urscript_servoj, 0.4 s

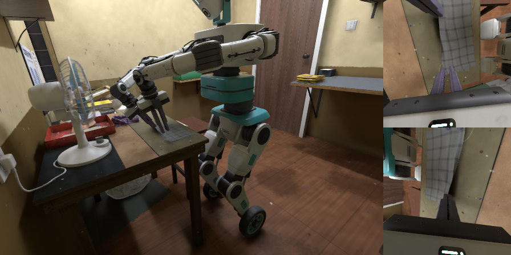R joints 77 24 -97 67 106 -98 -49, 414 -167 776, -54 0 -84, 84 1 -54, 2. L joints 86 10 -99 78 101 -85 -22, 418 6 812, -24 1 -97, -97 -1 24, 14. Torso joints 322. Base. Camera 707 748 1134, -47 -80 -38, -85 53 -6
servoj([1.3448, 0.4261, -1.6952, 1.1619, 1.8518, -1.7173, -0.8466]) # right
rq_move(251) # right
servoj([1.4951, 0.1660, -1.7331, 1.3655, 1.7603, -1.4803, -0.3813]) # left
rq_move(227) # left
set_torso([0.322])
set_base([0.000, 0.000, 0.0000])

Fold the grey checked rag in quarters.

servoj([1.3452, 0.4255, -1.6952, 1.1611, 1.8520, -1.7185, -0.8465]) # right
rq_move(249) # right
servoj([1.5532, 0.2664, -1.7933, 1.7995, 1.6186, -1.3589, -0.0487]) # left
rq_move(239) # left
